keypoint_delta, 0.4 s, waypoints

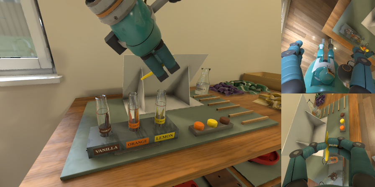R 51 36 264, 53 60 60, 36 49 -80, 1, tips 0 -12 129, 12 7 130, -12 7 130. L -223 -134 154, 0 100 0, 70 0 72, 126, tips 0 75 145, 12 -74 147, -12 -74 147. Base. Head -46 21. Camera 294, 0 36 93, 100 0 0

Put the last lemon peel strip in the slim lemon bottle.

R506527532514457518521445529t500502498i500499498m500497498 L500499499500501501500501501 B500500500 E501500
